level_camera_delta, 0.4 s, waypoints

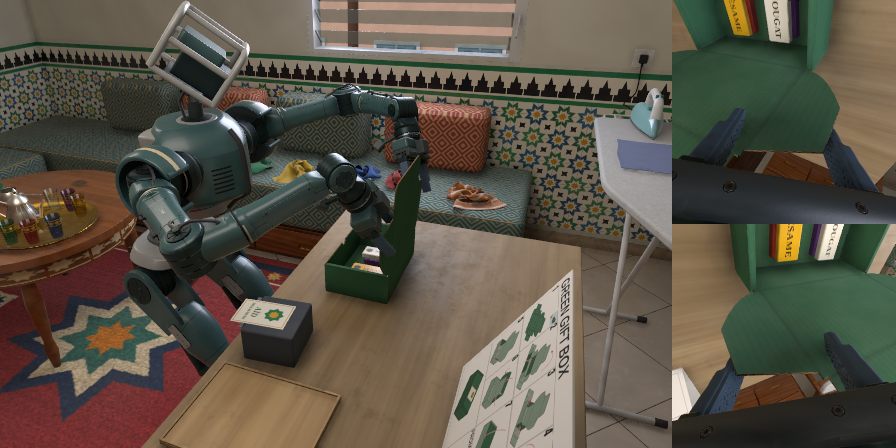R 101 532 951, 51 80 30, 4 -37 93, 80. L 199 535 1201, 16 81 -56, 60 37 71, 77. Base. Camera 725, -1 47 88, 100 2 0

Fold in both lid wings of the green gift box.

R487500507502533506492 L487500505502467505494 B500500500
